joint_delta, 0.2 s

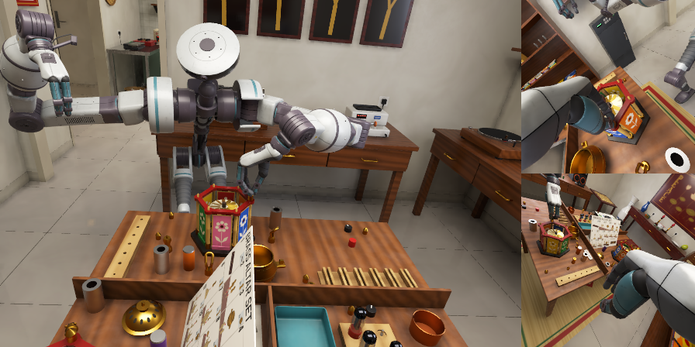R joints 8 80 83 124 108 -103 13, 421 -477 1155, 0 0 -100, 94 34 0, 24, tips 21 35 153, 30 80 155, 6 81 154. L joints 124 48 -74 108 118 -77 -46, 645 82 953, 2 -1 -100, 26 96 0, 0, tips 22 -52 154, 30 -67 155, 6 -63 154. Torso joints 269. Base. Camera 1542 -189 1475, -85 28 -44, 27 96 8

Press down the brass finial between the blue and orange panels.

R499502498499499502500500t501499500i500500500m500500500 L490501496501492504495501t500493498i500503498m500501500 B500500500
